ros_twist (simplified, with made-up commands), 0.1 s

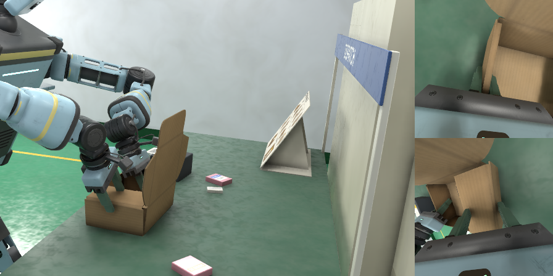R 501 -126 86, 17 47 -87, 3 -88 -47, 61. L 516 97 24, 48 0 -88, -2 -100 -1, 9. Base. Camera 961 -1236 552, -20 95 -24, 97 23 9

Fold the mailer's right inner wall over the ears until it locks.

right_twist: {linear: {x: 0.002, y: 0.008, z: -0.012}, angular: {x: -0.23, y: -0.06, z: -0.04}}
right_gripper: {position: 0.061}
left_twist: {linear: {x: 0.000, y: 0.000, z: 0.000}, angular: {x: 0.00, y: 0.00, z: 0.00}}
left_gripper: {position: 0.007}
cmd_vel: {linear: {x: 0.000, y: 0.000}, angular: {z: 0.00}}
